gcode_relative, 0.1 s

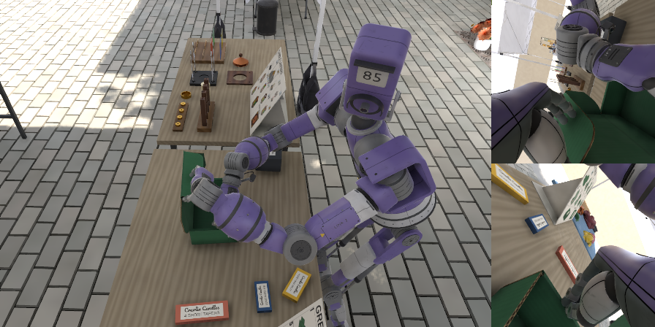R 527 49 96, 47 23 -85, -5 97 24, 0, tips 12 40 123, 22 47 124, 4 52 125, -13 50 121. L 609 4 233, 50 -39 -77, 45 88 -15, 72, tips 7 -4 123, 23 -92 125, 4 -90 125, -12 -91 121. Base. Camera 573 856 1108, -12 -73 -67, -99 14 1

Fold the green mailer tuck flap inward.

T2 G91 G1 X-2.3 Y1.9 Z4.5 A-0.3 B1.4 C-0.3 S70.7
T2 M100 (thumb) 1.7 0.4 0.0
